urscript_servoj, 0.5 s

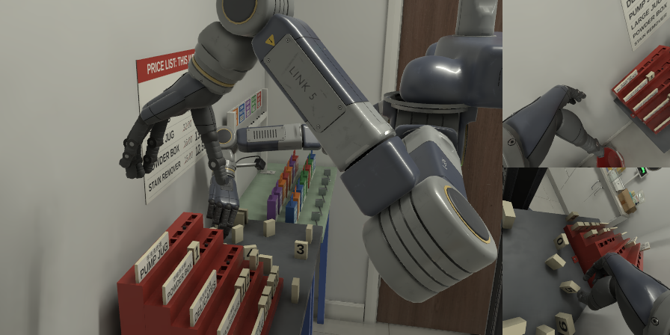R joints 19 65 -69 44 97 -86 -114, 561 -77 84, 18 15 -97, -61 79 0, 11, tips 15 29 124, 15 65 126, 6 44 74, -10 40 66, -21 39 60. L joints 92 88 -44 104 92 -99 11, 373 418 411, 0 0 -100, -100 0 0, 96, tips 15 12 123, 21 -106 124, 4 -106 125, -13 -107 122, -28 -104 102. Torso joints 634. Base. Camera 44 961 610, 37 -88 -30, -92 -39 0
servoj([0.3298, 1.1341, -1.1958, 0.7667, 1.6962, -1.4995, -1.9869]) # right
rq_move(227) # right
set_thumb([0.015, 0.029, 0.124]) # right
set_index([0.015, 0.065, 0.126]) # right
set_middle([0.006, 0.044, 0.074]) # right
set_ring([-0.010, 0.040, 0.066]) # right
set_little([-0.021, 0.039, 0.060]) # right
servoj([1.6114, 1.5423, -0.7710, 1.8100, 1.6105, -1.7213, 0.1949]) # left
rq_move(0) # left
set_thumb([0.015, 0.012, 0.123]) # left
set_index([0.021, -0.106, 0.124]) # left
set_middle([0.004, -0.106, 0.125]) # left
set_ring([-0.013, -0.107, 0.122]) # left
set_little([-0.028, -0.104, 0.102]) # left
set_torso([0.634])
set_base([0.000, 0.000, 0.0000])

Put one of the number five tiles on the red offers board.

servoj([0.2993, 1.1110, -1.2264, 0.6927, 1.7137, -1.4553, -2.0503]) # right
set_index([0.015, 0.065, 0.125]) # right
set_middle([0.007, 0.044, 0.074]) # right
servoj([1.6106, 1.5445, -0.7696, 1.8081, 1.6120, -1.7224, 0.1951]) # left
set_torso([0.633])
set_base([0.000, 0.000, 0.0001])
